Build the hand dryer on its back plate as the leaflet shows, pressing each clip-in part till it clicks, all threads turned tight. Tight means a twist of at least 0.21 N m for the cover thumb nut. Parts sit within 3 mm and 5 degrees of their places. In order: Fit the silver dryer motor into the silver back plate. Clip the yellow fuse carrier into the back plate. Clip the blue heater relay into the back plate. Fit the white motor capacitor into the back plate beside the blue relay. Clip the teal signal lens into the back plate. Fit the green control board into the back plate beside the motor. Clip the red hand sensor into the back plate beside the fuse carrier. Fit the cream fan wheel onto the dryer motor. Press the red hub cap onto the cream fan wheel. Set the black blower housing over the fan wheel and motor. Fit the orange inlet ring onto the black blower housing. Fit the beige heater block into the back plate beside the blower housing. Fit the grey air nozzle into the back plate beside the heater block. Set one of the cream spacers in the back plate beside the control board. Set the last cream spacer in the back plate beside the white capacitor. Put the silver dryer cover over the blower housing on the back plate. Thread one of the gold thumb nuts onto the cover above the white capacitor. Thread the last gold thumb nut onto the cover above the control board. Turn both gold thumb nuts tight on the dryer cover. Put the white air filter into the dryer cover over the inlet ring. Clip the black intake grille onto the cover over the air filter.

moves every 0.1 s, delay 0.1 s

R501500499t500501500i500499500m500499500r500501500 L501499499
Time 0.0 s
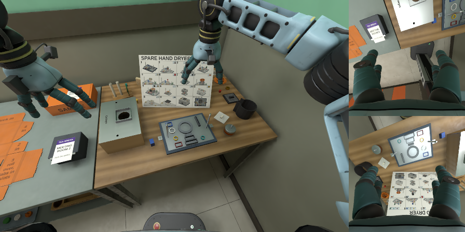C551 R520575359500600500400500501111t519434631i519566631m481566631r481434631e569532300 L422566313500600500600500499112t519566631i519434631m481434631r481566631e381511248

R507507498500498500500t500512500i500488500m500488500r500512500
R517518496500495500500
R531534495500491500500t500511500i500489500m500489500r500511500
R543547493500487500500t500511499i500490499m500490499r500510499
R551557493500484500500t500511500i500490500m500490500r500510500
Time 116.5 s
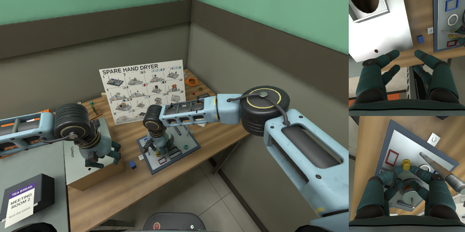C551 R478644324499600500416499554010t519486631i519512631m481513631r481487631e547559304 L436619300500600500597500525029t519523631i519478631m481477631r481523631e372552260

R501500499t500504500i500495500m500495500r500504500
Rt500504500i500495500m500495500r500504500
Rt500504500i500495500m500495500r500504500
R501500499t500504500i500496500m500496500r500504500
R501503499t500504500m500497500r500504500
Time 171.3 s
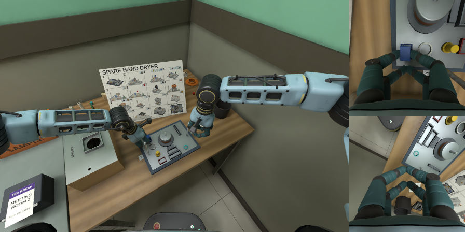C551 R520619329500600500414500551000t519492630i519505630m481506630r481493630e586544296 L457649336520597516551504414012t519511629i519483630m481495627r481504628e391560288

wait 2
L501504498500500501500
L502508498499500501500
L502511498
L501514498
L501515498
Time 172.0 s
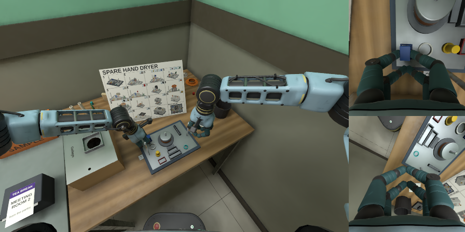C550 R520619330500600500414500551000t519492630i519505630m481506630r481493630e586544297 L458650337519597516551504414012t519511629i519483630m481495627r481504628e391561289

Ri500497498 L500515497t499464473i500552451
hold
L501511498
Ri500497499 L501507498
L500503498
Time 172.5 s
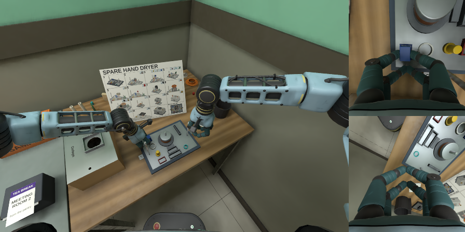C550 R520619330500600500414500551000t519492630i519505630m481506630r481493630e586544297 L457651337520596517552504414012t518511629i519482630m481495627r481504628e391562289

L501501498498501502500
L501500498
L501500498
hold
hold
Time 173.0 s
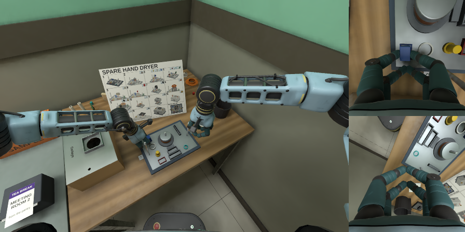C551 R520619329500600500414500551000t519492630i519505630m481506630r481493630e587544296 L458650336519597516551504414012t518511629i519483630m481495627r481504628e391561288

L501499498
L501498498
hold
Ri500496499
L501498498
Ri500496498
hold
hold
L501499499500500500500
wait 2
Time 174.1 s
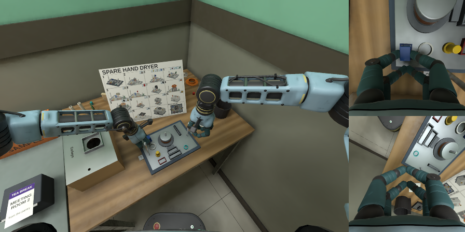C551 R520619329500600500414500551000t519492630i519505630m481506630r481493630e587544296 L458650335518597516551504414012t518511629i519482630m481495627r481504628e392561288

hold
L501499499500500500500
hold
Lm500540456r500460455
Lm500539456r500461455
Lt501473483i500543470m500531472r500469472
Lt500491496i500515494m500509494r500491494
L501498498499501500500t500501500i500499500m500495500r500505500
Lt500503500i500497500m500493500r500507500
Lt500505500i500495500m500490501r500510501
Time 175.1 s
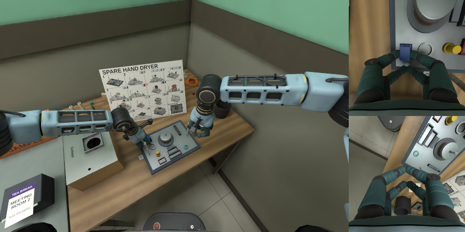C551 R520619329500600500414500551000t519492630i519505630m481506630r481493630e587544296 L458650336518597515551504414016t518513629i519480631m481493627r481507627e392561288

Lt500520501i500483500m500477503r500524503
L500499499t500517501i500482499m500478503r500522503
Lt500513501i500490500r500517502
Ri500497499 Li500500501
Li500504501m500496501
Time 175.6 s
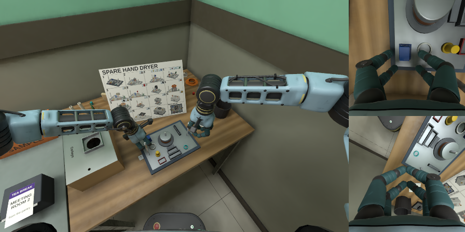C551 R520619329500600500414500551000t519492630i519505630m481506630r481493630e587544296 L458649335518597515551503414051t518531630i519464631m481469630r481531631e392561288

hold
Li500502500m500500501
L500499499
hold
L499495499500499499500m500501500r500500501
L497484500498495499500
L492473501497489498500
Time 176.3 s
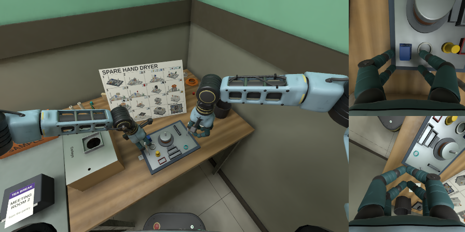C551 R520619329500600500414500551000t519492630i519505631m481506630r481493630e586544296 L457649335519597515552503414048t518532631i519468631m481467631r481533631e391560288

L484466503496477499500
L475465504497465500500
L468466506497454501500
L464467507497449502500
L462467508497446502500
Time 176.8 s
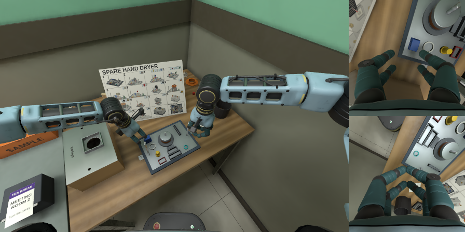C551 R520619329500600500414500551000t519492630i519505631m481506630r481493630e587544296 L449636337513598517581499441048t518532631i519468631m481468631r481533632e385555283

L462468508497445502500e491486491
Ri500496498 L462470508497445502500
L462474508496445501500
L461479508496445500500
L461484508497445500500
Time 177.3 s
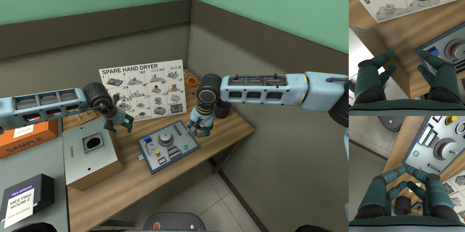C551 R520619329500600500414500551000t519492630i519505630m481506630r481493630e587544296 L433624341499599517599499512048t518532631i519468631m481468631r481533632e381551279

L461488508497445500500
L462490508497445500500
L462492509497445499500e501498500
L462495508498445498500e500498501
L461498509499446498500e500499501
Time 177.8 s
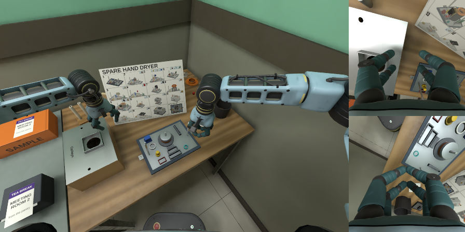C551 R520619329500600500414500551000t519492630i519505630m481506630r481493630e587544296 L418620345491599507563500577048t518532631i519468631m481468631r481533632e381550278

L461500508499446498500e501501502
L460502508499446498500e501502502
L461503508499445498500
L461504508500445498500
L461504508501445498500
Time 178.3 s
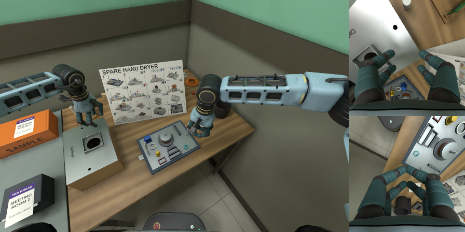C551 R520619329500600500414500551000t519492630i519505630m481506630r481493630e587544296 L402621348493600499493501600048t518532631i519468631m481468631r481533632e381551278

L461505507501445498500
L461505507502445499500
L461505507502445499500
L461505508502446499500
L463507507503448499500
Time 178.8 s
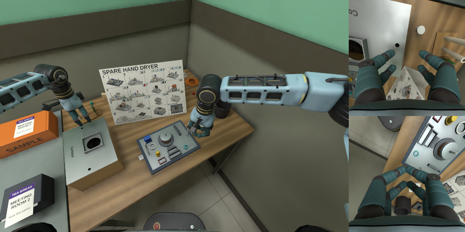C551 R520619329500600500414500551000t519492630i519505630m481506630r481493630e587544296 L386623352498600496426501567048t518532631i519468631m481468631r481533632e381553278

L465513507503451500500
L470525505503458500500
Ri500497499 L476536504502465501500
L483539502502475501500
L489534501501484501500
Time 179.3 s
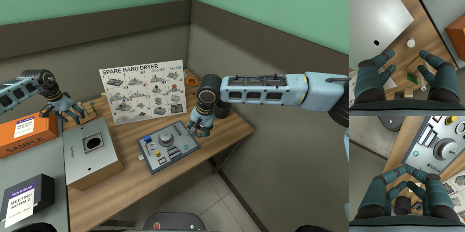C551 R520619329500600500414500551000t519492630i519505630m481506630r481493630e587544296 L373632355501600499401501512048t518532631i519468631m481468631r481533632e385558282

L494521500501491501500
L499510499
hold
hold
hold
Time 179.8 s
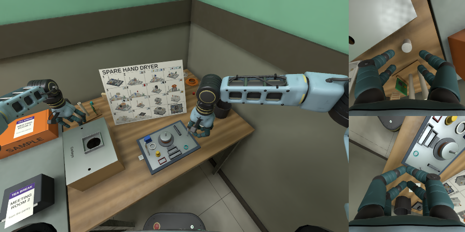C551 R520619329500600500414500551000t519492630i519505631m481506630r481493630e587544296 L371639355500600500400500501048t518532631i519468631m481468631r481533632e386561283

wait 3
L502498499
hold
hold
L502498498
Ri500496498
hold
hold
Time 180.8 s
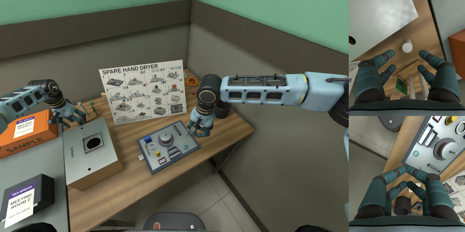C551 R520619329500600500414500551000t519492630i519505630m481506630r481493630e587544296 L371639355500600500400500501048t518532631i519468631m481468631r481533632e386561283

L501504498
L501513498
L502520497
L501521497
L502516497501500500500
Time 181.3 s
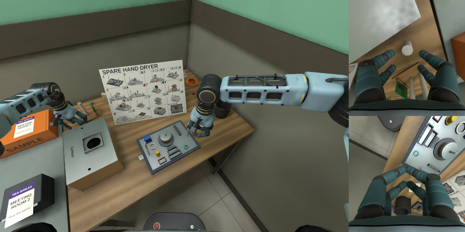C551 R520619329500600500414500551000t519492630i519505630m481506630r481493630e587544296 L371644355500600500400500501048t518532631i519468631m481468631r481533632e388563284

L501509497
hold
hold
hold
Lt500493501i500508500m500507500r500492500
Lt500488501i500512500m500512500r500487500
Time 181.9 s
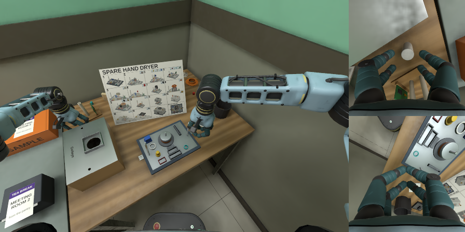C551 R520619329500600500414500551000t519492630i519505630m481506630r481493630e587544296 L371647354500600500400500501048t518532631i519468631m481468631r481532632e388565284

Lt500488501i500513500m500512500r500487500
Lt500487500i500513500m500513500r500486500
Li500512500m500513500r500488500
Lt500498499i500501499m500506499r500493499
Ri500497499 Lm500506500r500495500
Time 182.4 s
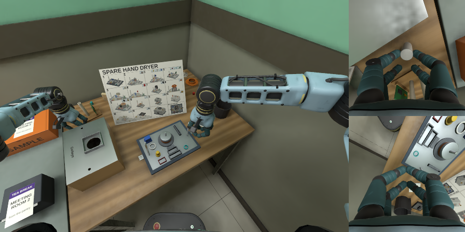C551 R520619329500600500414500551000t519492630i519505630m481506630r481493630e587544296 L371647354500600500400500501021t518518632i519481633m481485631r481514632e388565284

Lt500492497i500510496m500505497r500494497
L501499499t500487496i500519494m500511495r500488494
Lt500484494i500525490m500517491r500483491
Li500525490m500514493
hold
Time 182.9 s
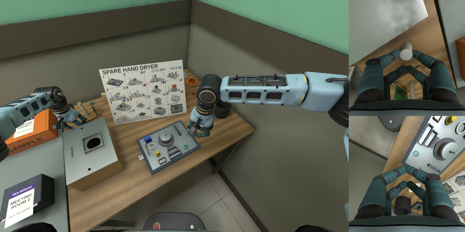C551 R520619329500600500414500551000t519492630i519505631m481506630r481493630e587544296 L371647354500600500400500501019t518516631i519481632m481494628r481505628e388565284

Li500524490
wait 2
L504483498500501500500
L507466497500502500500e489479494
L512444496500503500500e482470486
L517431494500505500500e481467483
L523429493500506500500e484471485
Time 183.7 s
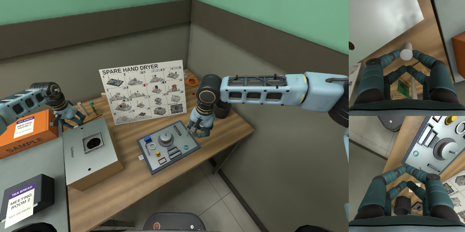C551 R520619329500600500414500551000t519492630i519505631m481506630r481493630e587544296 L373636354500600500400500504019t518516631i519481632m481494628r481505628e383557280

L530435492499508500500
Ri500496498 L542451490499512500500
L555467487499516500500
L568479485500520500500
L577486482499523499500
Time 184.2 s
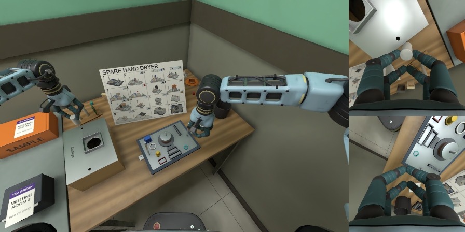C551 R520619329500600500414500551000t519492630i519505630m481506630r481493630e587544296 L388616351500600500402499518019t518516631i519481632m481494628r481505628e379550274

L582490481499524499500
L584494480499525499500
L584501481500525499500e515497520
L584508481500525499500
L584512481500524499500
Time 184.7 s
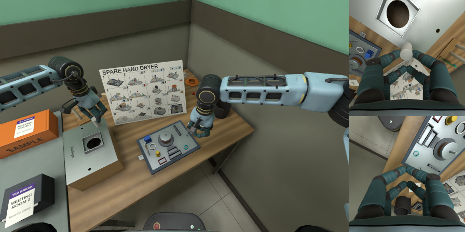C551 R520619329500600500414500551000t519492630i519505630m481506630r481493630e587544296 L419613344499600500413499549019t518516631i519481632m481494628r481505628e382549279

L583514480499524499500
L583515480499524499500
L582516481500524499500
L577520482500523499500e541508533
L570526483500521499500e542510530
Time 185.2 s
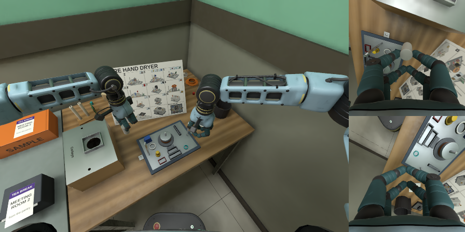C551 R520619329500600500414500551000t519492630i519505630m481506630r481493630e587544296 L452619337500600500433500575019t518516631i519481632m481494628r481505628e394551291

L557538486500517499500
L543548489500513499500
L528549493500508499500
Ri500497499 L517542495500505499500
L508528497
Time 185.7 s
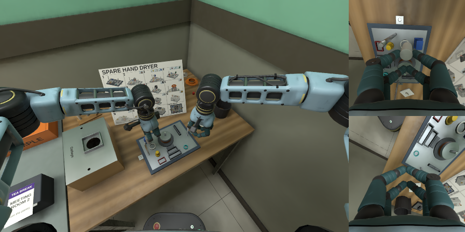C551 R520619329500600500414500551000t519492630i519505630m481506630r481493630e586544296 L471635332500600499450501586019t518516631i519481632m481494628r481505628e407558299

L503514498501501500500
hold
hold
hold
L500500499
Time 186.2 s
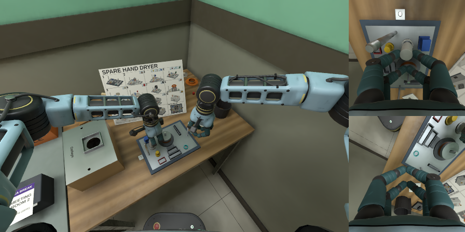C551 R520619329500600500414500551000t519492630i519505631m481506630r481493630e586544296 L472640332500600500451500587019t518516631i519481632m481494628r481505628e408560299

hold
L499500499
L499500499
hold
L499500499
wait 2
L499501499499500499500
L498502500497500498500
Ri500496498 L498504501496500498500
L499504501
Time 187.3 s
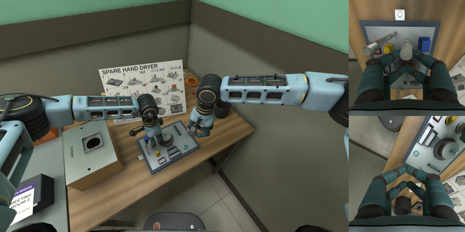C551 R520619329500600500414500551000t519492630i519505631m481506630r481493630e586544296 L472641332501600498451502587019t518516631i519481632m481494628r481505628e408560299

L500504500498500499500
L501505499
L500505499
hold
hold
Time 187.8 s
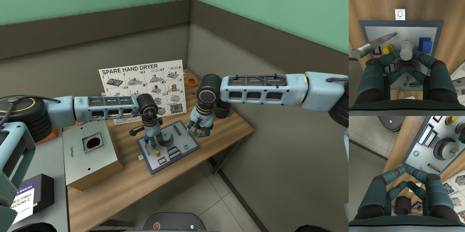C551 R520619329500600500414500551000t519492630i519505630m481506630r481493630e586544296 L472642333502600496451505587019t518516631i519481632m481494628r481505628e408561299

L500499499
hold
hold
hold
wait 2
Lt500493498i500513496m500505498r500494498
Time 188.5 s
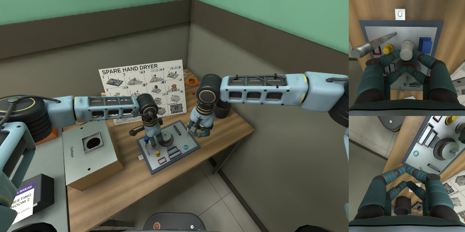C551 R520619329500600500414500551000t519492630i519505630m481506630r481493630e586544296 L472642333502600496451505587019t518516631i519481632m481494628r481505628e408561299

Lt500499500i500499500m500499500r500500501
Ri500497499 Lt500502500i500498500m500498500r500502500
Lt500504500i500496500m500496500r500504500
Lt500509500i500493499m500489501r500513501
Lm500487502r500514502
Lt500504500i500499499m500489502r500513502
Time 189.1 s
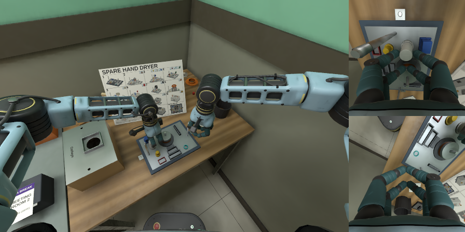C551 R520619329500600500414500551000t519492630i519505631m481506630r481493630e586544296 L472642333502600496451505587031t518523631i519475632m481486629r481513629e408561299

Lm500493501
L499498499t500499500m500496501r500505501
L499496499m500497501
L500493499
L501490499
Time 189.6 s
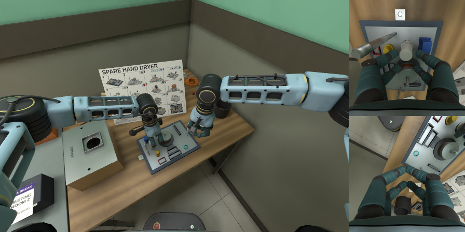C551 R520619329500600500414500551000t519492630i519505631m481506630r481493630e586544296 L472642333502600496451505587033t518525631i519475631m481477631r481523631e408561299

L501489498
L501490498
L500493498
hold
hold
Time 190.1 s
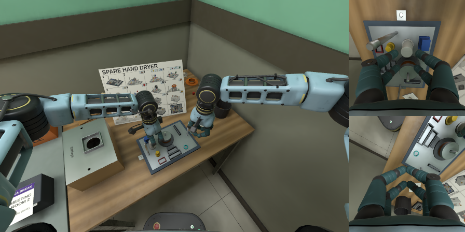C551 R520619329500600500414500551000t519492630i519505631m481506630r481493630e586544296 L472638332502600496451505587033t518524631i519475631m481477631r481524631e407559299

hold
Ri500496498 Lt500494500i500505500m500505500r500495500
hold
Lt500494500i500505500m500505500r500495500
Lt500494500i500505500m500505500r500495500
Lt500494500i500505500m500505500r500495500
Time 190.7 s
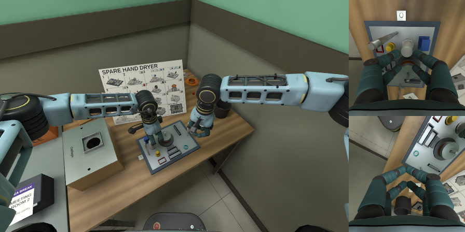C551 R520619329500600500414500551000t519492630i519505630m481506630r481493630e586544296 L472638332502600496451505587022t518518631i519480631m481481631r481519631e407559299

Lt500494500i500505500m500505500r500495500
Lt500494500i500505500m500505500r500495500
Lt500494500i500505500m500505500r500495500
Lt500494500i500505500m500505500r500495500
Lt500494500i500505500m500505500r500495500
